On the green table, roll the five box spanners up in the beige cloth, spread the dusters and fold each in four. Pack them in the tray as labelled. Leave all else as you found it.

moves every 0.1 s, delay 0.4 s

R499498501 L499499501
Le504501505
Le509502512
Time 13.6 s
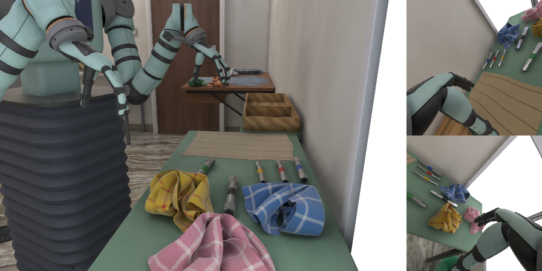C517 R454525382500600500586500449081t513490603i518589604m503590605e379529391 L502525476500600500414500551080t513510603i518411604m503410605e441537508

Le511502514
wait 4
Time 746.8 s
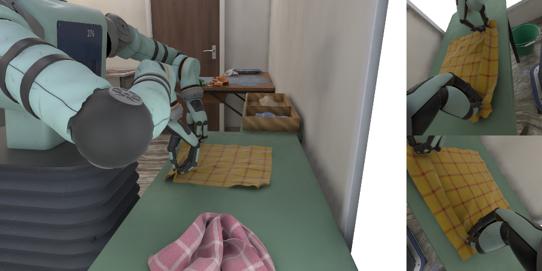C517 R483567412471596497595529508000t512537602i517547604m503546604e470523336 L491567464488598518443478579000t512465602i517455604m504455603e471517548

R499499499500500498500 L498499500499500500500
R499500499501500493500 L498500500495500496500
R499500499501499488500 L498501501490500492500
R498500499501499486500 L498501502487500491500
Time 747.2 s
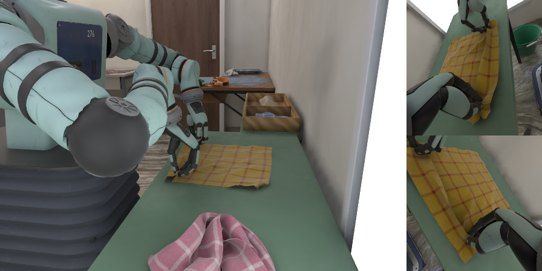C517 R483567412472596497596528508000t512537602i517547604m503546604e470524337 L491567464488598517442479579000t512465602i517455604m504455603e471517548

R498500500501500486500 L498501502488500492500
R498500499501500491500 L498500501493500494500
R499500499
hold
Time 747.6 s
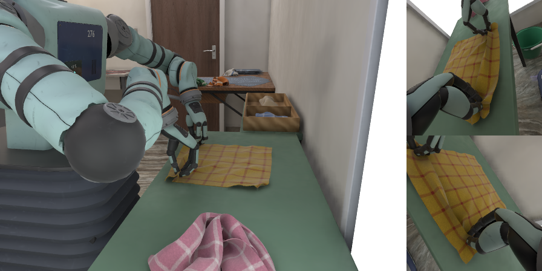C517 R483568412485599498598515509000t512537602i517547604m503546604e467527336 L491568464495600506441492581000t512465602i517455604m504455603e462518553

L500499499
hold
hold
Rt502508497 Lt502492497i500506498m500501500
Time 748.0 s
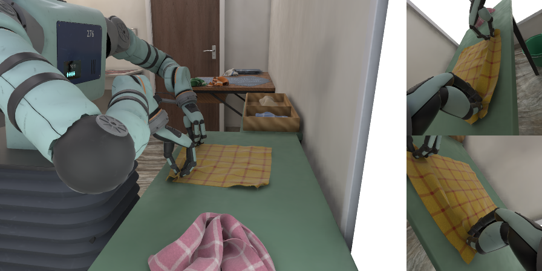C517 R483568412496600499599505509000t512537602i517547604m503546604e466529335 L491568464502600497441503581000t512465602i517455604m504455603e458519555

R499499500t502507498i500493498 L499499499t502493498
R499499500500501500500t502506498i500494498m500499500 Lt502494498i500505498
Rt501501500i500497499m500501500 L499499500t501499500i499501500m500498501
R499499500t501493501i500503500m500504501 L499498500499501500500t500506501i500495500m500495501
R499500500500500501500t501491502i500504501m500505501 L498499500t500508501i500494500m500494501
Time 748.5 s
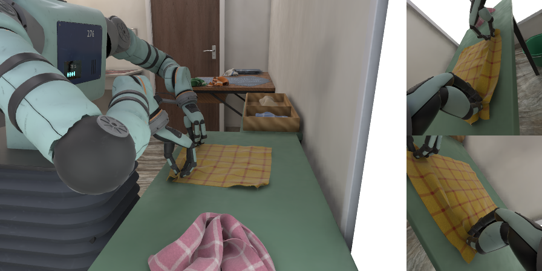C517 R483569412495600499599505509000t512537602i517547604m503546604e466529335 L491569464502600497441503581000t512465603i518455604m504455604e458519555

Rt501489502i500507501m500506501 L498500501500500500500t501509502i500492501m500494501
Rt500493501i500505501 L498499501t500506501m500495501
R498499499t500495500i500505500m500504500 L498499502t500505500i500495500m500495500
L497499502t500503500i500497500
